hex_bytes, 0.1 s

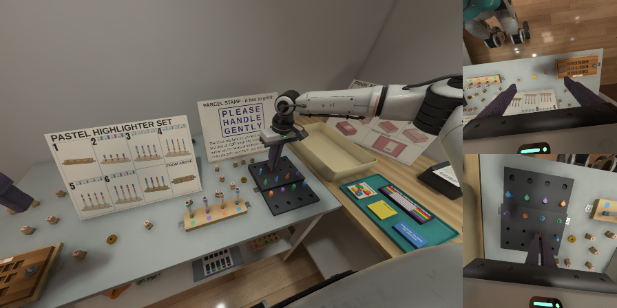R 167 452 440, 0 100 -1, -95 0 -31, 6. L -398 219 107, 0 100 0, -94 0 -33, 128. Base. Head -19 42. Camera 1312, 0 67 74, 100 0 0

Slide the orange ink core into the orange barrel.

8058176FE800800800FFF800800800800800800000800800800800800
